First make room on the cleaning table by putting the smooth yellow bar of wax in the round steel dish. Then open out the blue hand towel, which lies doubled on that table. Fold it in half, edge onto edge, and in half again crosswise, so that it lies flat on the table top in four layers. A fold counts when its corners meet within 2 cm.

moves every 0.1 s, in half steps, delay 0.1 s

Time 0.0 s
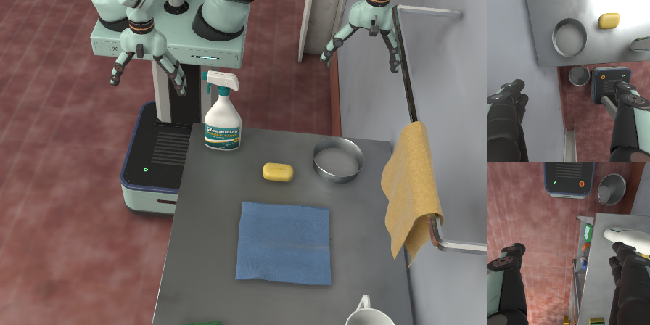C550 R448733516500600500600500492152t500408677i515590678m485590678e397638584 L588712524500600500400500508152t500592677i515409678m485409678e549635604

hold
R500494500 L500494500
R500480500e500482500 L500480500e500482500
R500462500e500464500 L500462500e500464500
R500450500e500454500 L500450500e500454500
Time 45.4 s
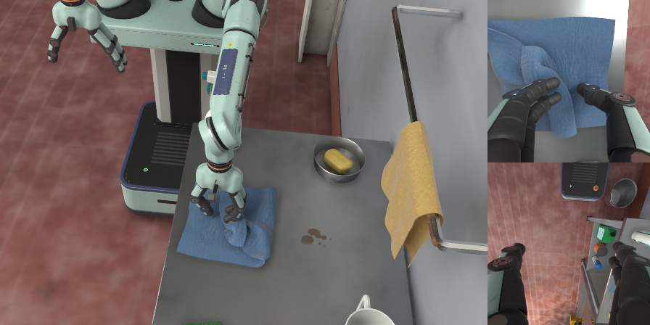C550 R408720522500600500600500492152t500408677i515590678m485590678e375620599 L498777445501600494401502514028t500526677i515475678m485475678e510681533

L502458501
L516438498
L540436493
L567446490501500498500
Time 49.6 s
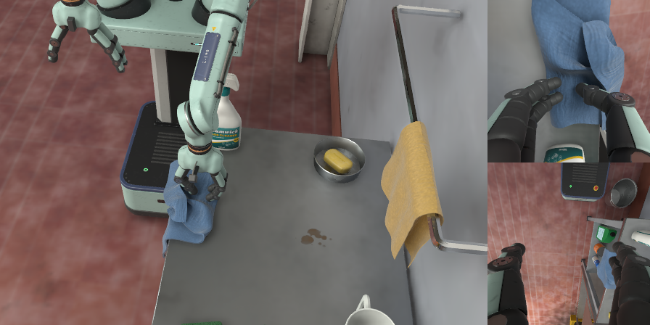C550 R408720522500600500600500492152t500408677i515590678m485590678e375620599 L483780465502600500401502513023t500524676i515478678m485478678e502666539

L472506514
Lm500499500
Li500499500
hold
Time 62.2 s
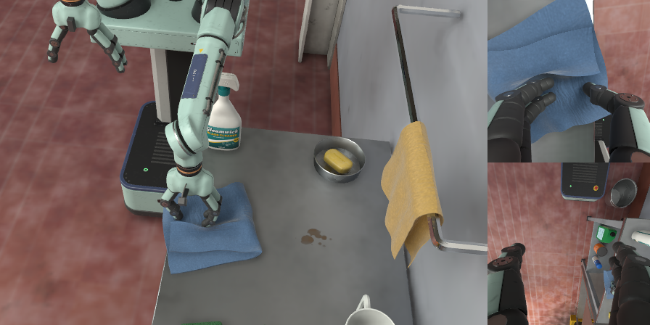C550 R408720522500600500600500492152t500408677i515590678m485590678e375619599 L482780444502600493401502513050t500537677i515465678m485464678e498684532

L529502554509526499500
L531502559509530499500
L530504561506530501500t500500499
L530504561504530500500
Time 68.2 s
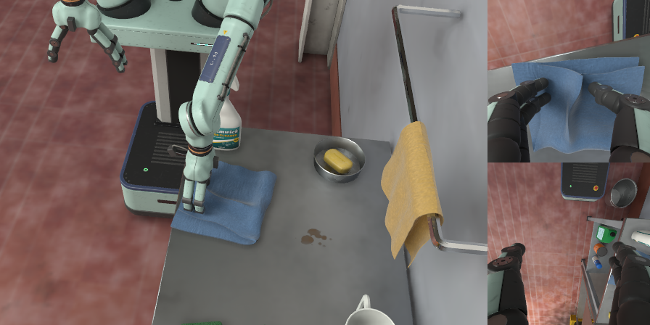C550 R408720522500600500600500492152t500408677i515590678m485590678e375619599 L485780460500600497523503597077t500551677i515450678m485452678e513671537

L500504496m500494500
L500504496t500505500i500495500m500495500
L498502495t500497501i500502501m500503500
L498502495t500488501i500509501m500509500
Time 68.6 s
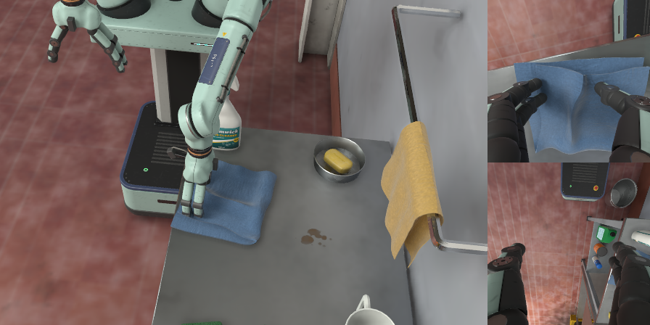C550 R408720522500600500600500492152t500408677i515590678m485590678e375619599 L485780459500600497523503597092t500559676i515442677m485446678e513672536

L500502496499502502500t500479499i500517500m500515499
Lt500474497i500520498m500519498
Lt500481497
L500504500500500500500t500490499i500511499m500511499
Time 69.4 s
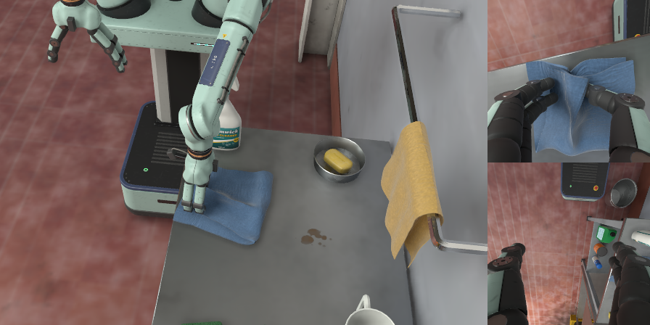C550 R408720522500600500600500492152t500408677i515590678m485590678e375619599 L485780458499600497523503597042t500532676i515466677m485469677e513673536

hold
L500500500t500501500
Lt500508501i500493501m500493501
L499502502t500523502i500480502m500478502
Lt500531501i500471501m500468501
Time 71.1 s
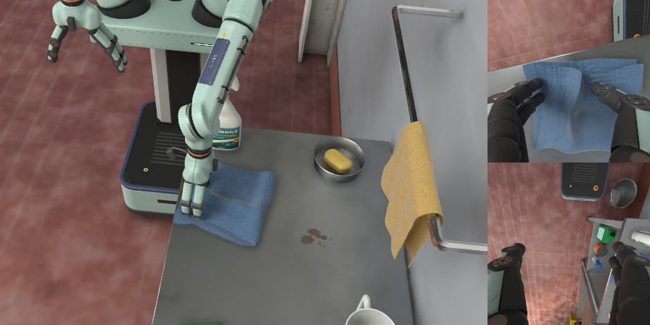C550 R408720522500600500600500492152t500408677i515590678m485590678e375619599 L485780459499600498523503597068t500540676i515451679m485449679e513673536

L500500500t500496499i500506499m500506499
Lt500492499i500511498m500512498
Lt500495500i500508499m500509499
Lt500497501
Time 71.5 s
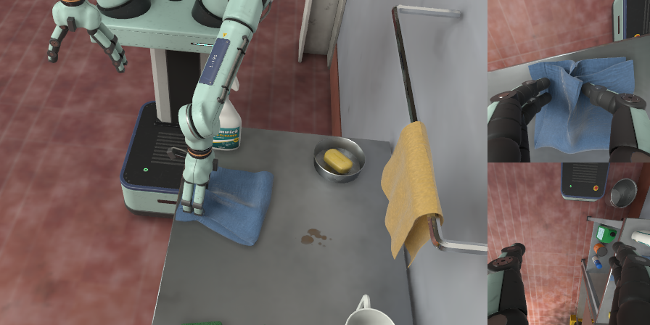C550 R408720522500600500600500492152t500408677i515590678m485590678e375619599 L485780459499600497523503597051t500533675i515460677m485459678e513672536

Li500503500m500504500
Lt500500501
hold
R504502495501504498500t500503500i500497500m500497500 L500488500t500496500i500504500m500504500
R513508490502512496500t500507500i500493500m500493500 L500468500t500492498i500507499m500507499
R520514483503522493500t500510500i500491500m500490500 L500448500t500491498i500508499m500508499
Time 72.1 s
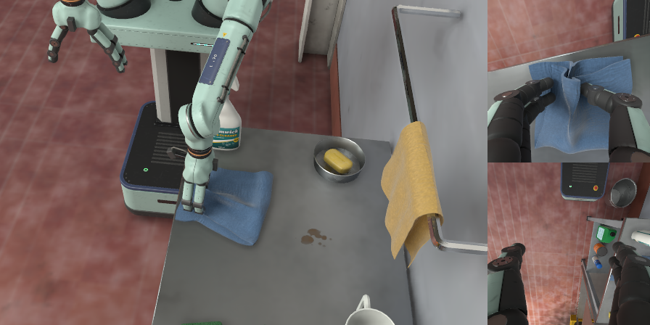C550 R409720522501600500599499490152t500410677i515588678m485588678e376620597 L485778458499600497523503597042t500530676i515466677m485465678e513671537

R525516478504526491500t500510500i500490500m500490500 L500438500t500507502i500500501m500500501
R525516476506528492500t500509500i500490500m500490500 L501440498500494500500t500510502
R521514481505524493500t500508500i500489500m500490500 L502458496500488500500
R513508490t500506499i500490499m500490499 L502480496
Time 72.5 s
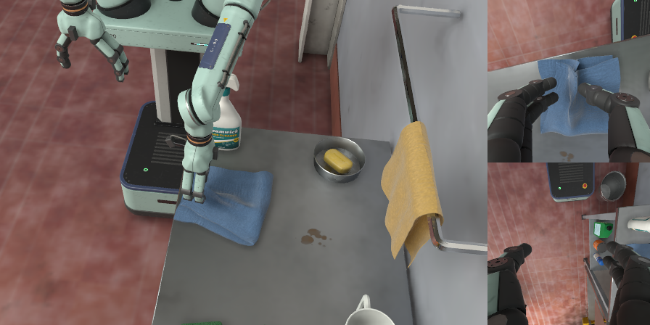C550 R414724518507600503596495471130t500423677i515575679m485575679e378623591 L485766458499600497521503598042t500533676i515468678m485468678e513665539

R503500497499504497500t500506499i500490499m500490499 L501496498i500499500
Rt500506500i500490500m500489500
Rt500507500i500489500m500489500
Rt500508500i500488500m500489500
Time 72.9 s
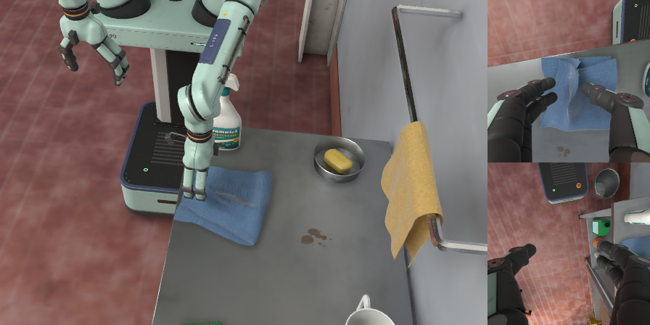C550 R415724517508600503594493468110t500430677i515563678m485562678e378623591 L485765458499600497518503598045t500535676i515467678m485467678e512665539

Rt500509500i500488500m500488500
Rt500509500i500488500m500488500
Rt500509500i500488500m500488500
Rt500509500i500488500m500488500
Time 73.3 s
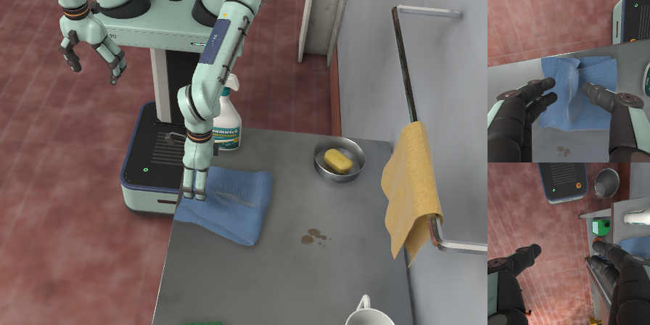C550 R415724517508600503595493468086t500441677i515549678m485548678e378623591 L485765458499600497518503598045t500535676i515467678m485467678e512665539

Rt500509500i500488500m500488500
Rt500509500i500488500m500488500
Rt500510500i500488500m500488500
Rt500511500i500488500m500488500
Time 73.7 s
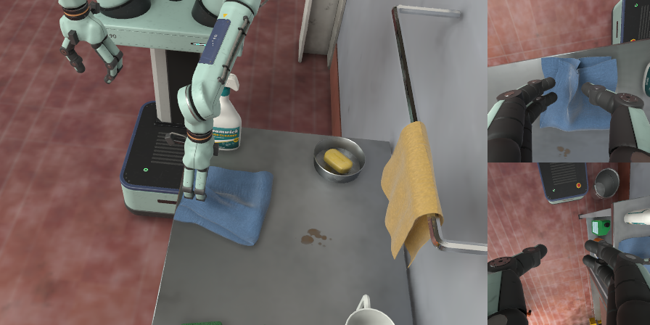C550 R415724517508600503595493468061t500451677i515534678m485534678e378623591 L485765458499600497518503598045t500535676i515467678m485467678e512665539

Rt500511500i500495500m500495500
Rt500511500i500495500m500495500
Rt500511500i500497500m500497500
Rt500512500
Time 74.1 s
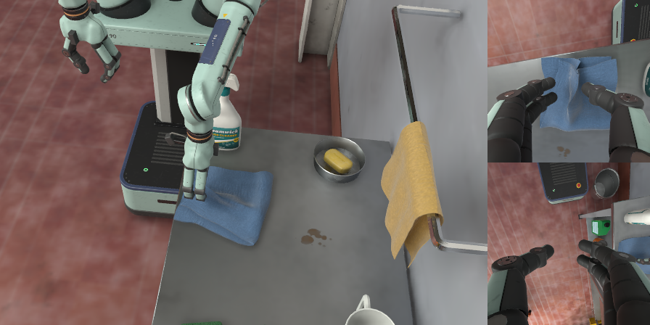C550 R415724517508600503595493468041t500463677i515527678m485527678e378623591 L485765458499600497518503598045t500535676i515467678m485467678e512665539

Rt500503499i500496499m500496499
Rt500510496i500490497m500490497
R501500498500502500500t500502500i500499500m500499500
R508504492501508498500t500505500i500498500m500498500 L501498498500492500500
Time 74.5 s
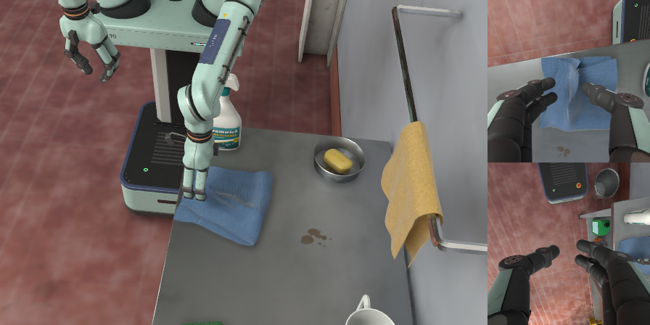C550 R415724517508600503594493468022t500475675i515519677m485519677e378623591 L485765458499600497518503598045t500535676i515467678m485467678e512665539

R516510487502518494500t500510497i500494498m500494498 L502496494500484500500
R523516482506524492500t500499501i500503501m500503501 L503496493500478500500
R525518476507528490500i500505501 L504496491500476500500
R529518473505532489500t500494503m500507502 L502496490500474500500
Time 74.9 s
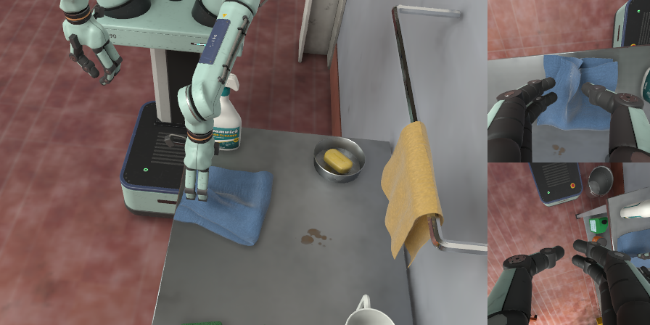C550 R419726514513599505589491456017t500479675i515518677m485518677e380625586 L486764457499600497506503600045t500535676i515467678m485467678e511666539

R528520475504532491500 L504494491500472500500
R528518475504532491500 L503494493502472501500
R527518477505530489500 L504494491500474500500
R530520476505530489500 L502496490500474500500
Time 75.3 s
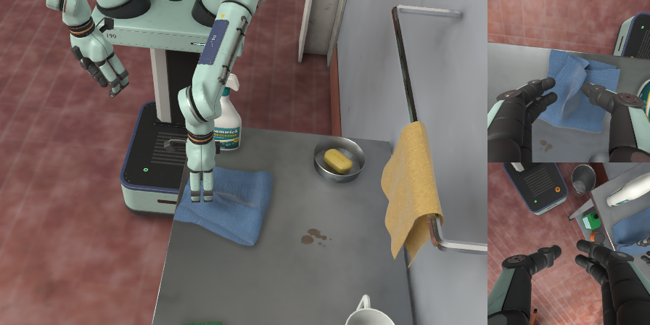C550 R425730508521598504576487436026t500475677i515523678m485523678e382628581 L487763455500600497487502599045t500535676i515467678m485467678e510667538

R530520476505532489500 L502496490500472500500
R533520475505532489500 L502496490500472500500
R533520475505530489500 L505494489500474500500
R536522476505530489500 L504494491500474500500
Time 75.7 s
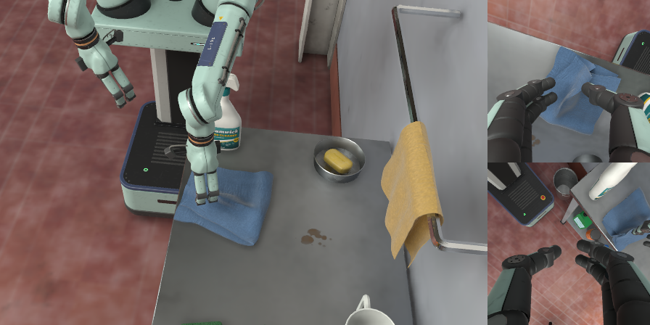C550 R432734503529596503558485420026t500475677i515523678m485523678e384631576 L487762453500600497468503595045t500535676i515467678m485467678e508669537

R539524475504532491500 L504496491500474500500
R542526474504532491500 L504496491500474500500
R544528473505530489500 L504494491500472500500
R549530473505530489500 L504494491500472500500
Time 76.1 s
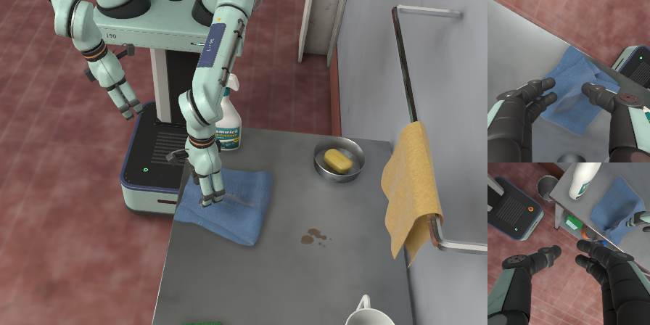C550 R440740498535594499538485409026t500475677i515523678m485524678e387635571 L488761451501600498450502587045t500535676i515467678m485467678e506671536

R553532473505532489500 L502496490500474500500
R559536473505532489500 L504496491502474501500
R565540471504532491500 L504494491500474500500
R569542471504530491500 L504494491500474500500
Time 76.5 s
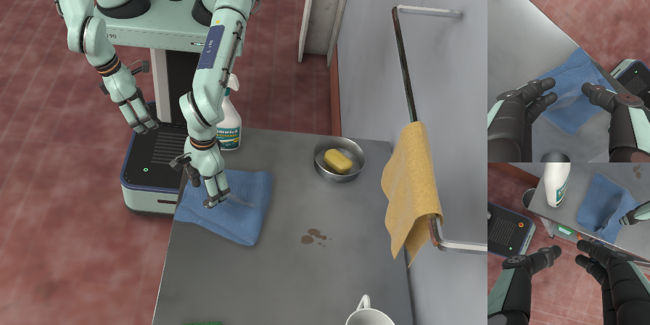C550 R452747492541591495516487402026t500475677i515523678m485524678e394640566 L489760449501600498434502575045t500535676i515467678m485467678e504674535

R574542471505530489500 L501496492500474500500
R574544471503532488500 L504496491500472500500
R574544471502532490500 L502496490500472500500
R566540474504528491500 L504494491500476500500
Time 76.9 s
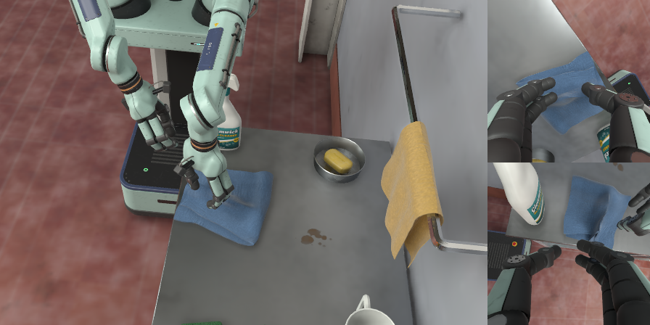C550 R467756485546588488493490401026t500475677i515523678m485524678e403648560 L489759447501600498421502561045t500535676i515467678m485467678e503677534

R555532478503524493500 L503496493500480500500
R534520486501514494500 L502498496500488500500
R513508495499506497500
L500498500
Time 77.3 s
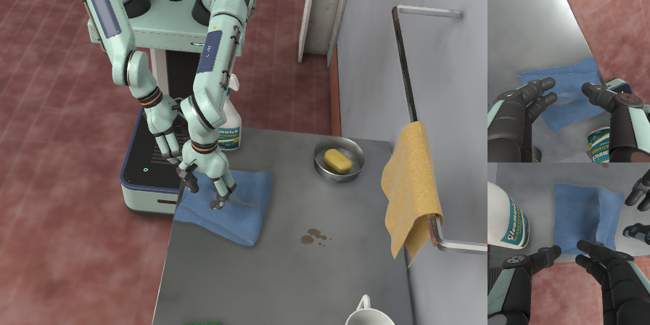C550 R477762481548586484479493403026t500475677i515523678m485524678e408652557 L490759445501600499414501551045t500535676i515467678m485467678e502679534

hold
hold
R520516498498500499500 L497528507503498499500
R540534493 L493554512
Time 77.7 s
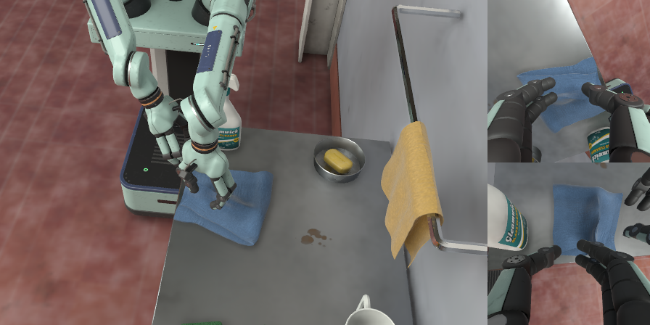C550 R477762481548586483478493403026t500475677i515523678m485524678e409653557 L490759445501600499414502551045t500535676i515467678m485467678e502679534

R553550492497500501500 L490570513
R550552491496502500500 L493566512
R535548495 L493554512
R517540496 L497542507
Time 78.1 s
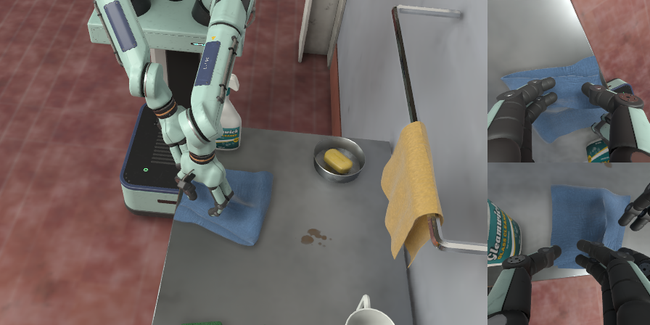C550 R487772479547586481478491403026t500475677i515523678m485524678e417661553 L488773448502600500413501550045t500535676i515467678m485467678e502681533

R505536498 L498536504
R502532501 L500530504
R500518500 L501518503
L499506502
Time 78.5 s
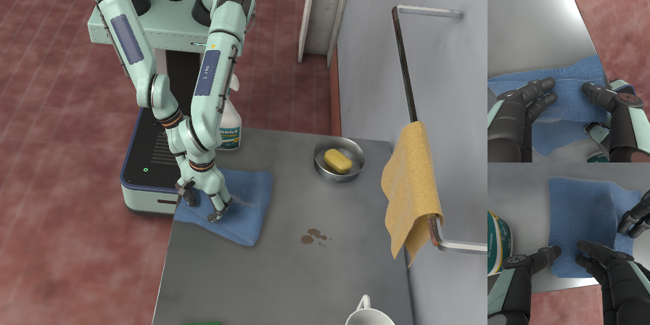C550 R488779479547586481477491403026t500475677i515523678m485523678e417665551 L488780449501600500414501550045t500535676i515467678m485467678e502683533

hold
R499504502
L500502500
L501502494500496500500t500501501
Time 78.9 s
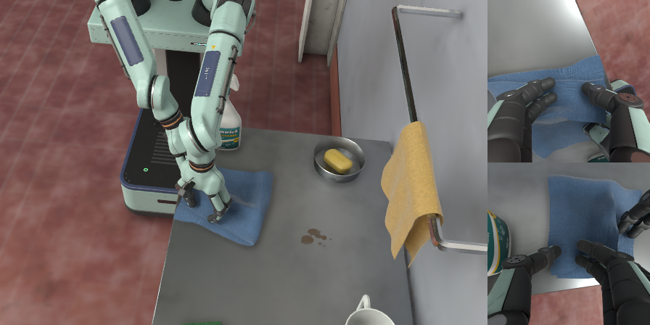C550 R488779479548586480477490403026t500475677i515523678m485523678e417665551 L488780449501600500413501550045t500535676i515467678m485467678e502683533

L500504480496486500500
L500504470493478501500
Rm500500501 L500502465490476502500
L501504463488474502500m500499499
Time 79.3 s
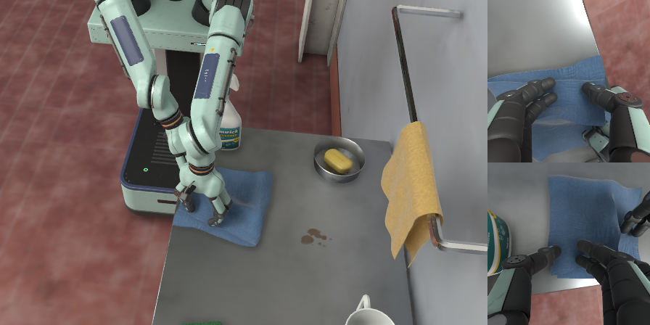C550 R488779479548586480477490403026t500475677i515523678m485523678e417665551 L488780444501600496408502539046t500535677i515467678m485467678e501687532

L502504464488474502500
L504504465487476501500m500499500
L507504464487476501500
L505502467487478501500
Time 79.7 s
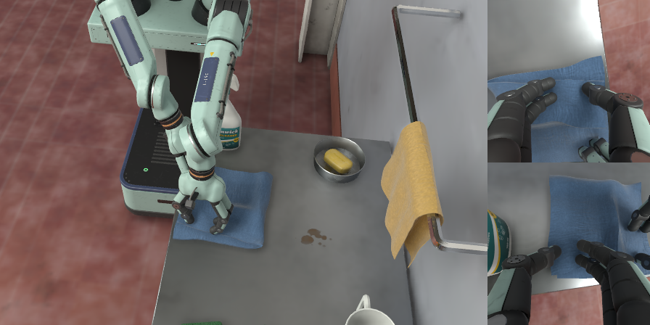C550 R488779479548586480477490403026t500475677i515523678m485524678e417665551 L488780437501599488402504522046t500535677i515467678m485467678e500690531

L507504468487478499500
L507502475490484498500t500499500
L504504485494492499500
L501504494m500499501
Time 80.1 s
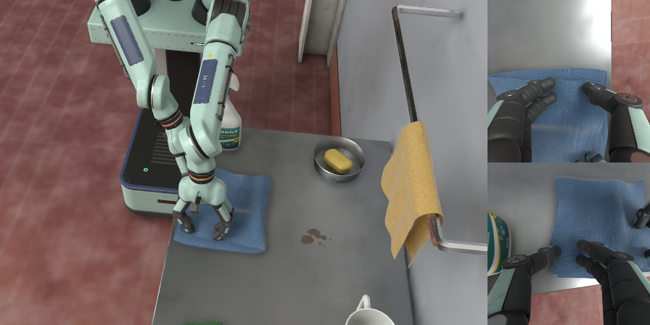C550 R488779479548586480477490403026t500475677i515523678m485524679e417665551 L489780432503598482401505511046t500535677i515467678m485467678e499691531

L501504498498498499500
hold
Rm500498499 Lt500500499
L502504496
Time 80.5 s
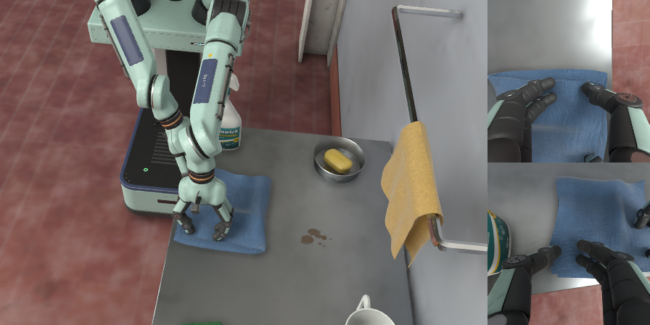C550 R488779479548586480477490403027t500475677i515523678m485525679e417665551 L489780432503598481401505510045t500535677i515467678m485467678e499691531

L501504492496498498500
L501504487494496498500
L502502486494496498500
Rm500497499 L502504486494496498500t500501501
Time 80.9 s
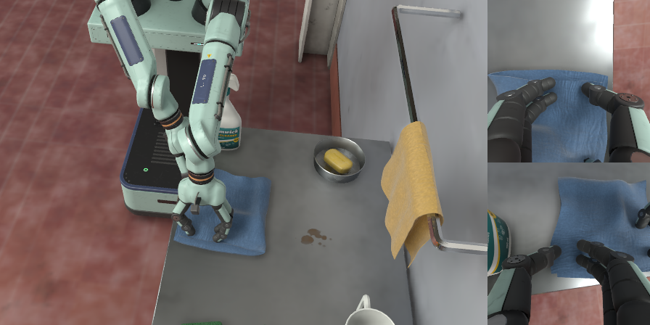C550 R488779479548586480477490403027t500475677i515523678m485525678e417665551 L489780431504598479400506508045t500535676i515467678m485467678e499691531

L502504490
hold
Rm500496499 L502504496
Rm500495499
hold
R499502502t500496500i500504500m500499499 L502488496t500504501i500496500m500495500
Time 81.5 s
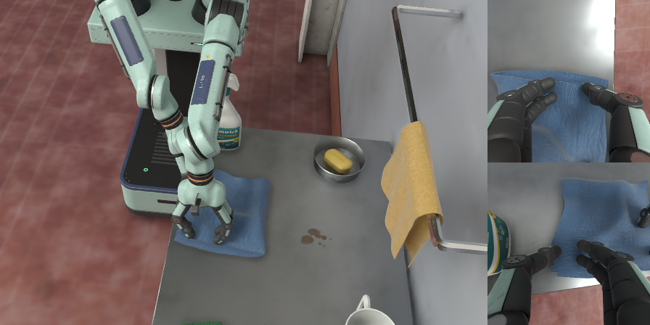C550 R488779479548586480477490403027t500475677i515523678m485525678e417665551 L489780430505597477400507507046t500535676i515467678m485467678e498692531

R499496502t500493500i500507500m500503499 L503456497498500499500t500509501i500493500m500490500
R499490502t500490500i500510501m500508500 L508436501498508499500t500514500i500490500m500485500
R501482503t500489500i500511500m500514500 L519436512501522498500t500512499i500489500
R499478502t500488500i500512500m500516500 L527456518506534496500t500509499i500490500m500492500e536460511
